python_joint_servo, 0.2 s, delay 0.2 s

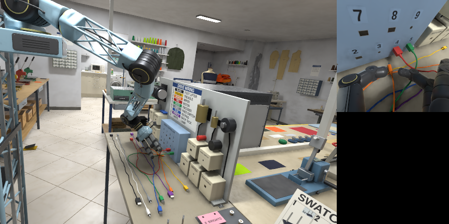R joints 27 108 42 98 20 -87 41, 691 21 52, 63 -46 -63, -48 -87 16, 23, tips 0 -24 158, 30 122 160, 0 22 160, -30 122 159. Torso joints 949. Base. Camera 230 -982 565, 43 87 -24, 90 -41 11
arm.servo_j([0.470, 1.880, 0.737, 1.710, 0.349, -1.515, 0.720])
arm.gripper.move(0.023)
arm.move_thumb(0.000, -0.024, 0.158)
arm.move_index(0.030, 0.122, 0.160)
arm.move_middle(0.000, 0.022, 0.160)
arm.move_ring(-0.030, 0.122, 0.159)
torso.move(0.949)
base.move(0.000, 0.000, 0.000)

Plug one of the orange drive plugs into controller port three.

arm.servo_j([0.458, 1.879, 0.733, 1.694, 0.367, -1.501, 0.739])
arm.move_thumb(0.000, -0.025, 0.158)
arm.move_index(0.030, 0.126, 0.155)
arm.move_middle(0.000, 0.022, 0.161)
arm.move_ring(-0.030, 0.126, 0.155)
